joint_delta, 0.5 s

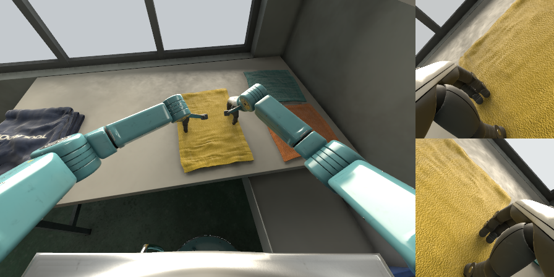R joints 58 13 -50 63 26 -59 27, 655 -109 769, 0 0 -100, 98 20 0, 47, tips 15 16 125, 21 78 125, 4 78 125. L joints 63 17 -71 76 20 -73 71, 612 100 768, 0 0 -100, -98 -20 0, 50, tips 15 -14 125, 21 -80 126, 4 -79 126. Torso joints 261. Base. Head 0 55. Camera 159 0 1305, 57 0 -82, 0 -100 0

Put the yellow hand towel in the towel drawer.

R499495499486499511497501t499500499i501501500m500501500 L497496499490497508500499t501499499i500500500m501499500 E501499
